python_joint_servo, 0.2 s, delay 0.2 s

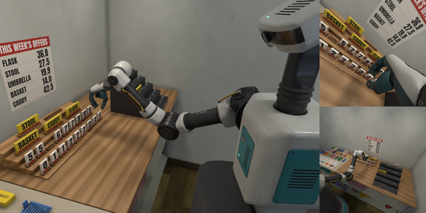R joints 51 24 88 13 -93 4, 619 -421 167, 4 -9 -99, 98 -19 6, 19, tips 15 30 124, 23 63 125, 7 64 125, -10 41 66, -21 39 60. Torso joints 267. Base. Camera 317 429 619, 1 -90 -44, -99 -6 9
arm.servo_j([0.891, 0.422, 1.534, 0.227, -1.631, 0.067])
arm.gripper.move(0.019)
arm.move_thumb(0.015, 0.030, 0.124)
arm.move_index(0.023, 0.063, 0.125)
arm.move_middle(0.007, 0.064, 0.125)
arm.move_ring(-0.010, 0.041, 0.066)
arm.move_little(-0.021, 0.039, 0.060)
torso.move(0.267)
base.move(0.000, 0.000, 0.000)

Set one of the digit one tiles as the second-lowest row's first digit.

arm.servo_j([0.947, 0.132, 1.406, -0.080, -1.551, 0.062])
arm.move_thumb(0.015, 0.029, 0.124)
arm.move_ring(-0.010, 0.041, 0.065)
